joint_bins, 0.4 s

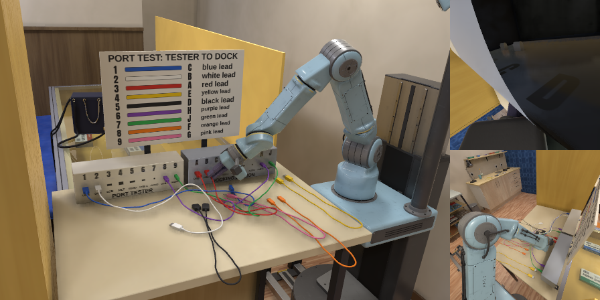R joints -23 31 -34 123 -5 -20 112, 612 -65 56, 71 -23 -66, -68 0 -73, 6. Torso joints 429. Base. Camera 1057 973 599, -39 -84 -38, -91 41 5

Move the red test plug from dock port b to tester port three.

125 128 127 128 130 129 127 0 128 128 128 128
